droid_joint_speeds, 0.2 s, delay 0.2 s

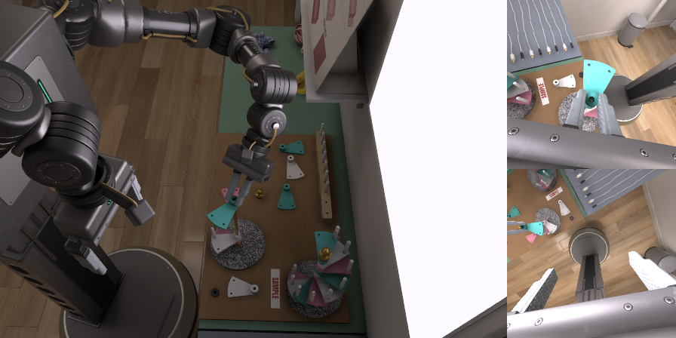R joints 154 14 -125 127 -40 41 -158, 369 -118 575, 0 0 -100, 0 -100 0, 110. L joints 58 43 -65 102 -71 12 37, 451 153 273, -19 -64 -74, -96 27 1, 18. Torso joints 922. Base. Camera 651 -323 1140, -17 54 -82, 96 29 -1

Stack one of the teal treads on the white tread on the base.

[0.00, 0.00, 0.00, -0.01, 0.00, 0.00, 0.00, 0.00, -0.08, -0.03, -0.05, -0.12, 0.06, -0.04, -0.14, 1.00, 0.000, 0.000, 0.000, 0.00]
